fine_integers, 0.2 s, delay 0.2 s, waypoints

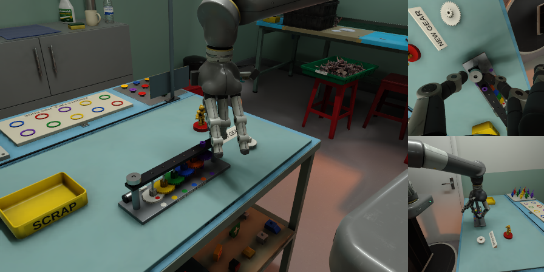R 570 0 118, 0 0 -100, -92 38 0, 34, tips 0 -29 175, 30 118 162, 0 28 178, -30 118 163. Base. Camera 34 471 493, 68 -55 -49, -62 -79 3
57044,-26,11755,-17411,26112,54,3375,0,-2946,17545,3034,11827,16244,0,2759,17778,-3034,11758,16270,0,0,0

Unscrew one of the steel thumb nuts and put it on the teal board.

57044,-26,11955,-6184,30758,23,3384,0,-2847,17530,3034,12369,15793,0,2736,17769,-3034,12355,15783,11,0,5
